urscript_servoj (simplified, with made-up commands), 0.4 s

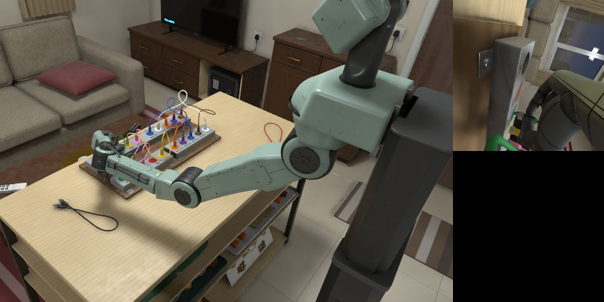R joints -9 43 47 -68 -52 1, 876 -86 74, 15 -91 -39, 99 15 3, 0, tips 23 42 129, 25 66 131, 8 54 75, -14 52 67. Torso joints 567. Base. Camera -118 680 931, 43 -69 -58, -81 -58 9
servoj([-0.1494, 0.7590, 0.8183, -1.1888, -0.9162, 0.0256])
rq_move(255)
set_thumb([0.023, 0.042, 0.129])
set_index([0.025, 0.066, 0.131])
set_middle([0.008, 0.054, 0.075])
set_ring([-0.014, 0.052, 0.067])
set_torso([0.567])
set_base([0.000, 0.000, 0.0000])

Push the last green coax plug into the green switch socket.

servoj([-0.1490, 0.7615, 0.8048, -1.1953, -0.9109, 0.0381])
set_thumb([0.022, 0.047, 0.126])
set_index([0.026, 0.060, 0.127])
set_middle([0.008, 0.054, 0.076])
set_ring([-0.014, 0.051, 0.068])
set_base([0.000, 0.000, -0.0001])
